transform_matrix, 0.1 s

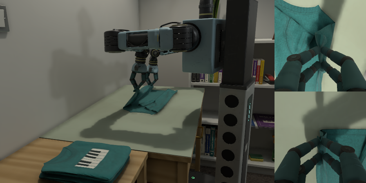R 526 -267 60, 14 2 -99, -96 -22 -15, 0, tips 18 -7 132, 19 9 132, -19 13 131, -19 -3 131. L 419 43 116, 11 9 -99, 93 35 13, 0, tips 18 8 131, 19 -7 132, -19 -5 132, -19 9 132. Base. Camera -332 1096 413, 56 -79 -25, -82 -58 -3
right matrix: 0.224 -0.964 0.144 0.526 -0.975 -0.223 0.024 -0.267 0.009 -0.146 -0.989 0.060; gripper: 0.000; thumb: 0.018 -0.007 0.132; index: 0.019 0.009 0.132; middle: -0.019 0.013 0.131; ring: -0.019 -0.003 0.131
left matrix: -0.360 0.927 0.105 0.419 0.931 0.351 0.095 0.043 0.051 0.132 -0.990 0.116; gripper: 0.000; thumb: 0.018 0.008 0.131; index: 0.019 -0.007 0.132; middle: -0.019 -0.005 0.132; ring: -0.019 0.009 0.132
base: 0.000 0.000 0.000

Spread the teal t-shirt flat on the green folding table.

right matrix: 0.220 -0.950 0.222 0.512 -0.976 -0.215 0.046 -0.271 0.004 -0.227 -0.974 0.052; thumb: 0.018 0.023 0.112; index: 0.019 -0.032 0.100; middle: -0.019 -0.027 0.103; ring: -0.019 0.033 0.100
left matrix: -0.469 0.872 0.139 0.389 0.882 0.453 0.132 0.036 0.052 0.184 -0.982 0.097; thumb: 0.019 -0.021 0.113; index: 0.019 0.032 0.100; middle: -0.019 0.035 0.098; ring: -0.019 -0.031 0.100
